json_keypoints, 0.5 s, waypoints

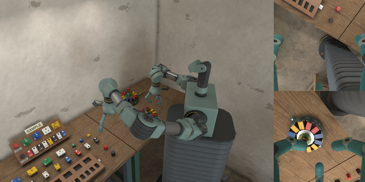R 317 -184 221, 1 0 -100, 20 98 0, 50, tips 0 -33 134, 29 16 134, -29 17 134. L 489 262 381, 0 0 -100, 50 -86 0, 142, tips 0 82 147, 71 -41 147, -71 -41 147. Base. Camera 144 1078 1159, 20 -81 -55, -97 -23 -2
{"right": {"points": [316.3, -184.2, 341.0, 310.5, -218.4, 221.0, 324.3, -149.9, 221.1], "thumb": [0.0, -32.8, 133.9], "index": [28.6, 16.3, 133.6], "middle": [-28.7, 16.7, 133.6]}, "left": {"points": [489.0, 262.9, 500.8, 529.7, 192.3, 381.0, 448.1, 332.3, 380.5], "thumb": [0.0, 82.0, 146.6], "index": [71.1, -41.0, 146.5], "middle": [-71.1, -41.0, 146.5]}, "base": [0.0, 0.0, 0.000]}

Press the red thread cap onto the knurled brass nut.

{"right": {"points": [309.2, -184.2, 346.4, 302.4, -218.5, 226.4, 316.3, -149.6, 226.5], "thumb": [0.0, -33.5, 133.1], "index": [29.2, 16.3, 133.8], "middle": [-29.0, 17.1, 132.9]}, "left": {"points": [489.8, 262.9, 500.3, 530.4, 192.3, 380.5, 448.8, 332.4, 380.1]}}
